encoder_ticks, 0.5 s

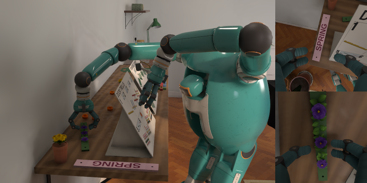R joints 96 43 -95 62 -78 71 51, 595 -192 36, 0 -1 -100, -97 24 0, 39, tips 0 -29 130, 12 27 131, -12 28 131. L joints 118 72 -90 124 -93 69 -31, 468 148 243, 42 -8 -90, -34 -94 -7, 53, tips 0 36 134, 12 -35 134, -12 -35 134. Torso joints 469. Base. Camera 930 1099 582, -41 -87 -27, -91 42 1
3141,2537,972,2753,1160,2861,2627,39,0,-29,130,12,27,131,-12,28,131,3394,2870,1026,3455,990,2835,1692,53,0,36,134,12,-35,134,-12,-35,134,469,0,0,2048

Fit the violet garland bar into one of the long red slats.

3104,2509,967,2719,1146,2828,2616,39,0,-29,130,12,27,131,-12,27,131,3394,2870,1026,3455,990,2835,1692,54,0,36,134,12,-35,134,-12,-35,134,469,0,0,2048
